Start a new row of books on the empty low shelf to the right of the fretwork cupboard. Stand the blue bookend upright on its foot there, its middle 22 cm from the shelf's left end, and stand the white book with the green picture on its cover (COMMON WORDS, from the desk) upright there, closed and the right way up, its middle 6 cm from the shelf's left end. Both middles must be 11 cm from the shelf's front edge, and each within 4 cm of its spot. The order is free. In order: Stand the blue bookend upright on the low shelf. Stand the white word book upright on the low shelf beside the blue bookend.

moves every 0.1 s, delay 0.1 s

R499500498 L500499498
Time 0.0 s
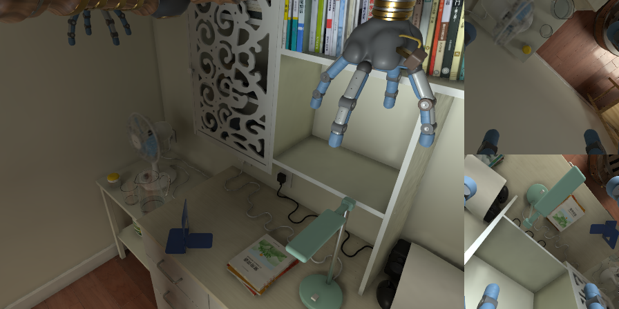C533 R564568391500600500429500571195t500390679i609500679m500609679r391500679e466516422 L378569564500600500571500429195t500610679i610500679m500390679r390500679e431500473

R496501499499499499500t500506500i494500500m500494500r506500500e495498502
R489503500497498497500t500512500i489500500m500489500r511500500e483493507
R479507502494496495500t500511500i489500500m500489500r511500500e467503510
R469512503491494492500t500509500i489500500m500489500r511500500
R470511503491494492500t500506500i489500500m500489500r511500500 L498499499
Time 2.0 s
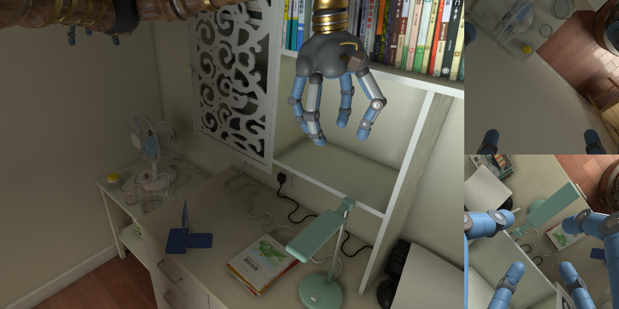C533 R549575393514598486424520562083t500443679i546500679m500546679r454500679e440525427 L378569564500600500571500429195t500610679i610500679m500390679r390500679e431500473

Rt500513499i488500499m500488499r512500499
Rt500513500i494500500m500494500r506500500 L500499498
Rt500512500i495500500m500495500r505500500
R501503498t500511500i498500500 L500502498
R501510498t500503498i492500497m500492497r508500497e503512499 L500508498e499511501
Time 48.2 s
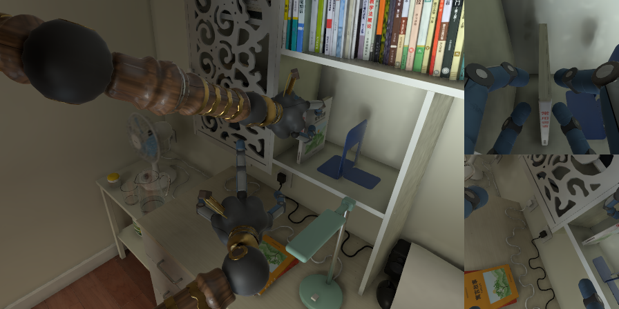C533 R506633409499524597600499501170t500405679i644500660m501595679r355500658e416626288 L556608471564540565570436470050t500535679i535500679m500465679r465500679e445532359

hold
Lm500499500
hold
hold
hold
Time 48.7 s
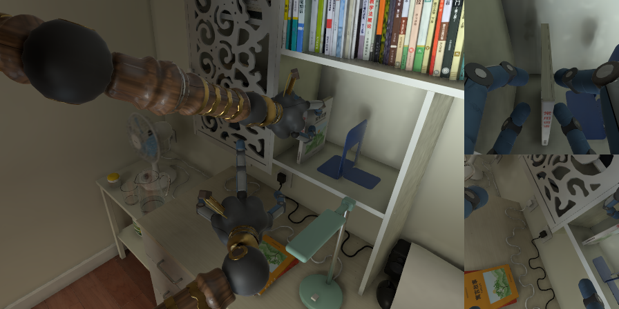C533 R506633409499524597600499501170t500405679i644500660m501595679r355500658e416626288 L556608471564540565570436469051t500536679i536500679m500464679r464500679e445532359

hold
hold
hold
hold
hold
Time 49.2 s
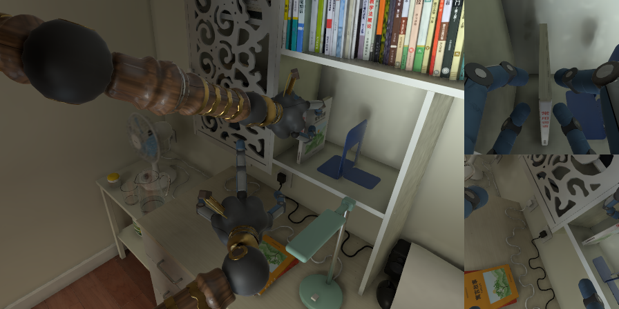C533 R506633409499524597600499501170t500405679i644500660m501595679r355500658e416626288 L556608471564540565570436469052t500536679i536500679m500464679r464500679e445532359

hold
hold
hold
hold
hold
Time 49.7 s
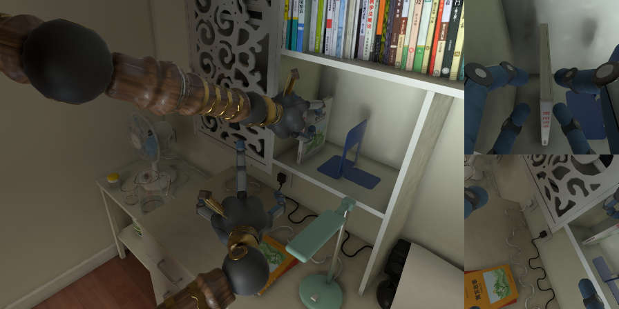C533 R506633409499524597600499501170t500405679i644500660m501595679r355500658e416626288 L556608471564540565570436469052t500536679i536500679m500464679r464500679e445532359

hold
hold
hold
Le499506500
Le499509500
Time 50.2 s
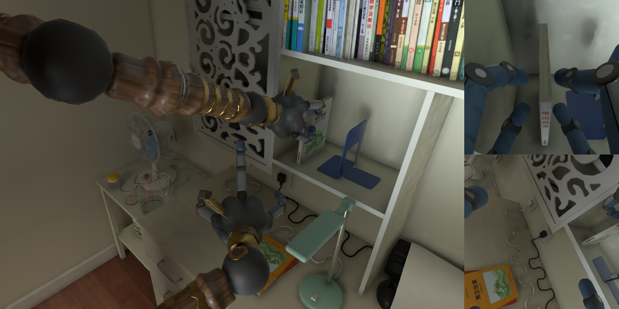C533 R506633409499524597600499501170t500405679i644500660m501595679r355500658e416626288 L556608471564540565570436469052t500536679i536500679m500464679r464500679e445532359

Le498509499
Le498509499
Le499509500
Le499508501
Le499508501
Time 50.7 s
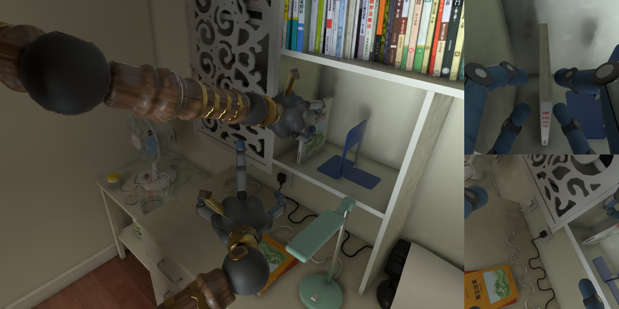C533 R505633409499524597600499501170t500405679i644500660m501595679r355500658e416626288 L556608471564540565570436469052t500536679i536500679m500464679r464500679e444536358

hold
Le499508501
hold
Le499509501
L498499500
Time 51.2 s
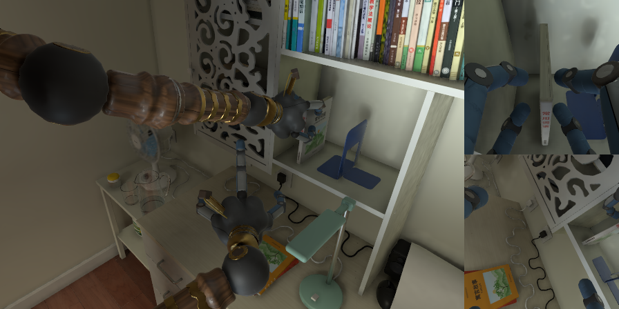C533 R506633409499524597600499501170t500405679i644500660m501595679r355500658e416625288 L556608471564540565571436470052t500536679i536500679m500464679r464500679e443539357

Le499507501
Le499508501
Le499508501
Le498509501
Le498509501
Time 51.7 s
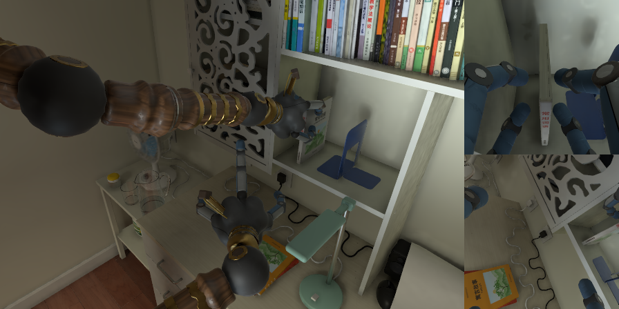C533 R506633409499524597600499501170t500405679i644500660m501595679r355500658e416626288 L556608471564540565571436470052t500536679i536500679m500464679r464500679e441543356

Le498508501
Le497511501
Le497512501
Le497513502
Le496515502
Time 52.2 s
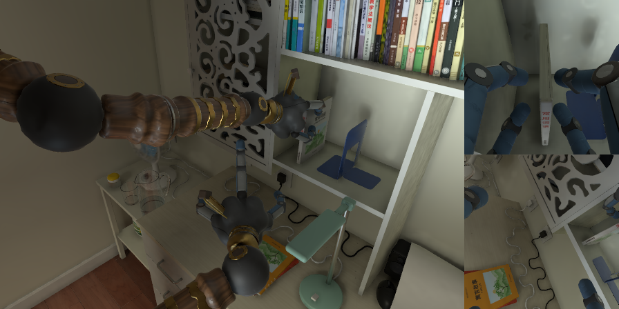C533 R505633409499524597600499501170t500405679i644500660m501595679r355500658e416626288 L556608471564540565571436470052t500536679i536500679m500464679r464500679e439549355

Le495517502
L496499499
L494498496
L492496492
L488496488
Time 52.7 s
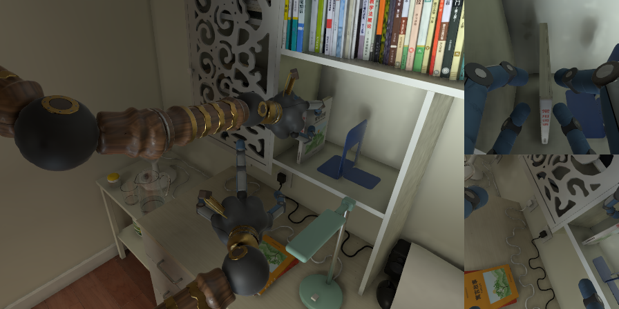C533 R506633409499524597600499501170t500405679i644500660m501595679r355500658e416626288 L556608470564540565570436470052t500536679i536500679m500464679r464500679e436556354

L483494483
L477493479499501501500e482509478
L473492476498503503500e476516476
L471491474497506503500e474518477
L472491476496507504500e475520483
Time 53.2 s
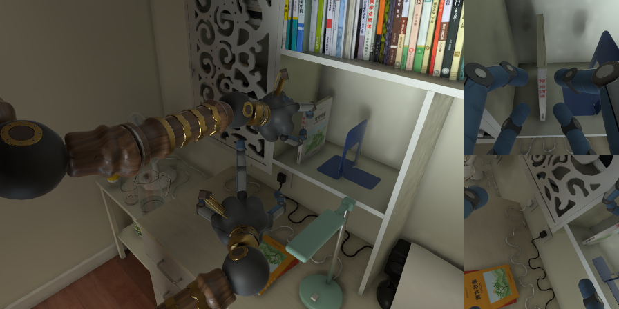C533 R506633409499524597600499501170t500405679i644500660m501595679r355500658e416626288 L546605460565542563571437469052t500536679i536500679m500464679r464500679e426562343

L476491480496508505500
L483493486497507504500e488511495
L489495491498504503500e493509499
R499499500 L494497496499502502500
hold
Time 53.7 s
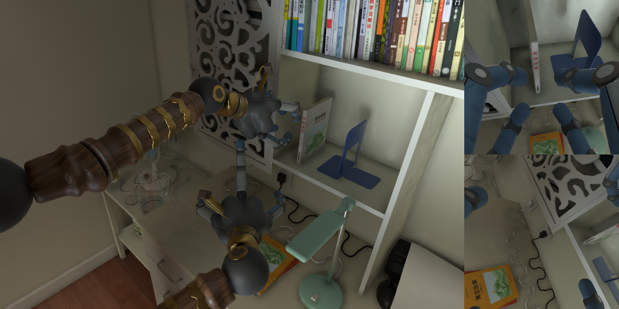C533 R505633409499524597600499501170t500405679i644500660m501595679r355500658e416626289 L535601449569550552571440463052t500536679i536500679m500464679r464500679e415571337

L499499500
hold
hold
hold
hold
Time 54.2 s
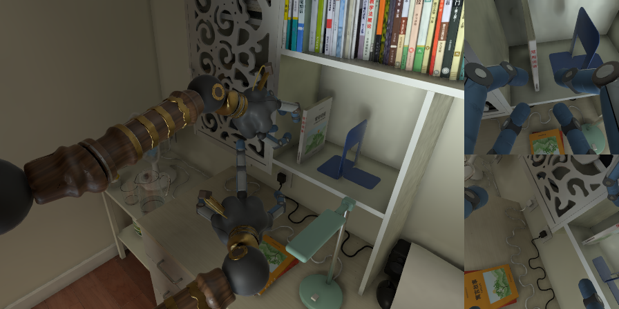C533 R506633409499524597600499501170t500405679i644500660m501595679r355500658e416626289 L535601449569551551571440463052t500536679i536500679m500464679r464500679e415572337

hold
hold
hold
hold
hold
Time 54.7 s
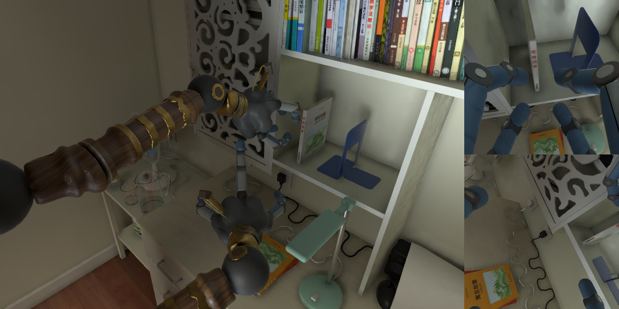C533 R506633409499524597600499501170t500405679i644500660m501595679r355500658e416626289 L535601449569551551571440463052t500536679i536500679m500464679r464500679e415572337

done
